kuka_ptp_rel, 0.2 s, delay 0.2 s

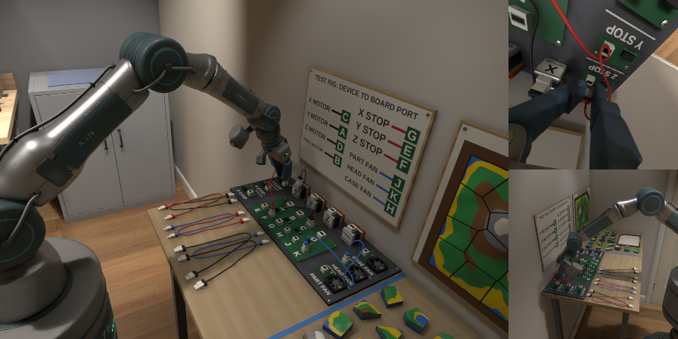R joints -39 48 77 -3 30 10, 626 477 62, 34 24 -91, -53 85 3, 12. Torso joints 159. Base. Camera 431 -500 628, 9 87 -49, 100 -8 5

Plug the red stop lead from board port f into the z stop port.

PTP_REL {A1 -0.07, A2 0.06, A3 0.05, A4 -0.07, A5 -0.10, A6 0.12}
GRIP(0.2)
